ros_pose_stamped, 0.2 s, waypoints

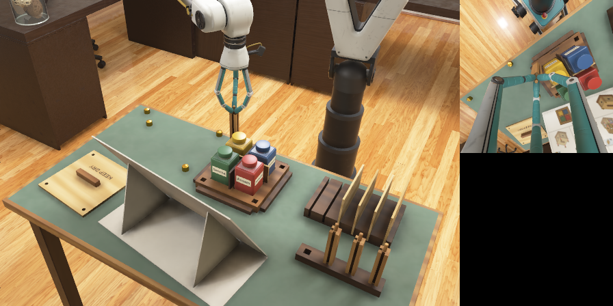R 266 -288 972, 0 0 -100, 95 32 0, 4, tips 0 -8 199, 7 4 199, -7 4 199. Base. Camera 1285 149 1691, -71 -32 -62, -41 91 0
pose: {position: {x: 0.2661, y: -0.2879, z: 0.9719}, orientation: {x: -0.584, y: -0.812, z: 0.002, w: 0.000}}
gripper: {position: 0.0036}
thumb: {thumb_x: 0.0000, thumb_y: -0.0085, thumb_z: 0.1986}
index: {index_x: 0.0073, index_y: 0.0041, index_z: 0.1985}
middle: {middle_x: -0.0067, middle_y: 0.0038, middle_z: 0.1990}
base: {forward: 0.0000, left: 0.0000, turn_left: 0.000}

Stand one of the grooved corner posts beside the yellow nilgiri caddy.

pose: {position: {x: 0.2665, y: -0.2883, z: 0.9708}, orientation: {x: -0.591, y: -0.807, z: -0.002, w: 0.000}}
gripper: {position: 0.0000}
thumb: {thumb_x: 0.0000, thumb_y: -0.0029, thumb_z: 0.1968}
index: {index_x: -0.0003, index_y: 0.0003, index_z: 0.1958}
middle: {middle_x: 0.0022, middle_y: -0.0015, middle_z: 0.1954}
base: {forward: 0.0001, left: -0.0001, turn_left: 0.000}
